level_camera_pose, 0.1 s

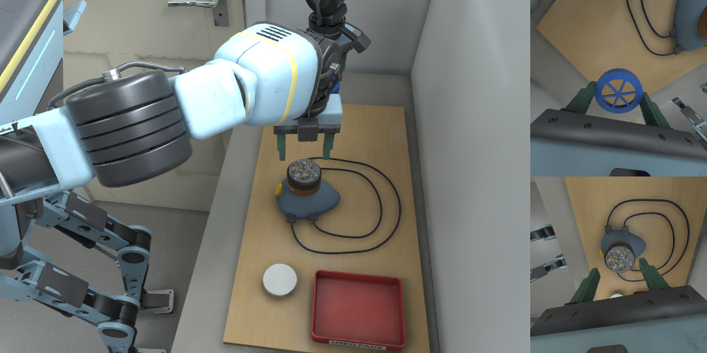R 48 577 527, -1 100 2, 100 1 0, 70. L 99 583 736, 0 100 0, -85 -1 -53, 75. Base. Camera 1552, -3 77 63, 100 4 0
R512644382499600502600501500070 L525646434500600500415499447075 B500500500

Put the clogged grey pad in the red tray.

L525646434500600500415499447066
